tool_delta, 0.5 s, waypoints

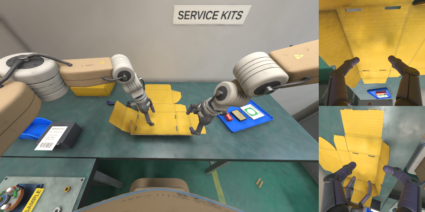R 141 420 274, -24 94 24, -1 24 -97, 63, tips 0 -47 146, 0 33 134. L -36 473 338, 31 95 -1, 2 0 100, 71, tips 0 49 147, 0 -39 147. Base. Head 0 48. Camera 1334, 0 75 66, 100 0 0

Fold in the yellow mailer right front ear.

R512533505499501501470t500519483i500487496 L512500538500500501513t500502499i500488500 B500500500
